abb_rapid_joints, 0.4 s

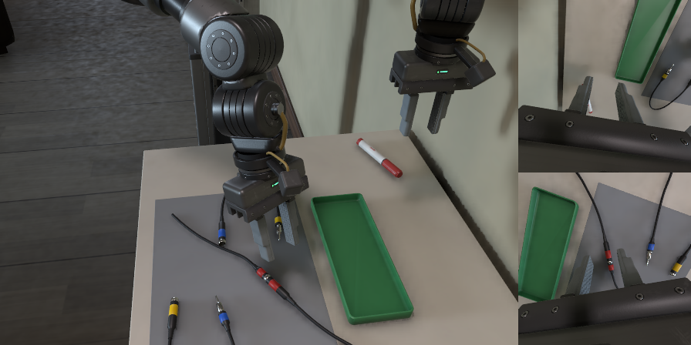R joints 85 -11 -113 33 -56 11 109, 706 10 110, 26 16 -95, 53 -85 0, 38. L joints 117 -22 141 92 49 24 -157, 581 254 210, 0 0 -100, 0 -100 0, 36. Torso joints 842. Camera 1175 -84 634, -77 11 -63, 14 99 0
T_ROB_R: MoveAbsJ [85.4,-11.2,-113.3,32.6,-55.9,10.7,109.2], vmax, fine, tool0;
T_ROB_R: g_MoveTo 38.0;
T_ROB_L: MoveAbsJ [116.8,-21.8,140.7,91.7,49.3,23.7,-157.3], vmax, fine, tool0;
T_ROB_L: g_MoveTo 35.6;
Set_torso [842.5];

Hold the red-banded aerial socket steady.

T_ROB_R: MoveAbsJ [85.5,-11.0,-112.7,33.1,-56.2,10.2,109.2], vmax, fine, tool0;
T_ROB_L: MoveAbsJ [116.9,-21.9,140.8,91.7,49.3,23.8,-157.2], vmax, fine, tool0;
Set_torso [801.1];
